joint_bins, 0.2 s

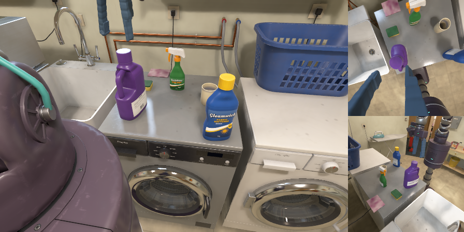R joints -22 10 16 20 -30 22 -155, 583 48 1200, 7 2 -100, -15 -99 -3, 80. Torso joints 386. Camera -53 -215 1397, 76 12 -64, 16 -99 -1

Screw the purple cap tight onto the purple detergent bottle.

142 118 127 142 108 116 170 175 128
